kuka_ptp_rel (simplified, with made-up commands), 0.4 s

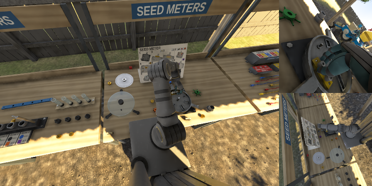R joints -7 55 -44 90 5 73 126, 368 -237 48, -5 -1 -100, -93 -35 5, 17, tips 12 25 105, 20 54 105, 6 54 106. Torso joints 594. Base. Head -10 58. Camera 8 147 702, 52 -9 -85, -17 -98 0

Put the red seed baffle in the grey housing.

PTP_REL {A1 -0.54, A2 -1.06, A3 -0.50, A4 0.33, A5 -0.38, A6 0.75, A7 -0.13}
GRIP(20.5)
SET_index({index_x 0.0, index_y -1.5, index_z 0.9})
SET_middle({middle_x 0.0, middle_y -1.2, middle_z 0.0})
